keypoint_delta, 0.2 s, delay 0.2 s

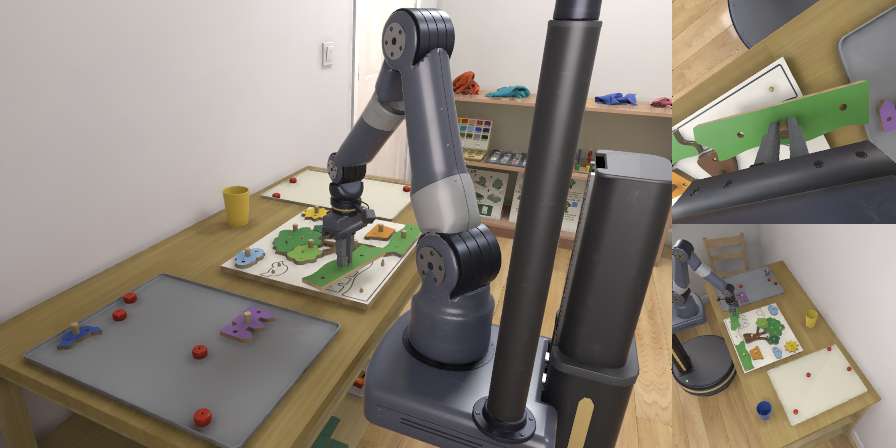R 25 533 1049, 0 100 0, -63 -1 -78, 15. Base. Camera 1449, 0 39 92, 100 -1 0

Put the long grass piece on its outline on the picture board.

R569515551487499493514499511 B500500500
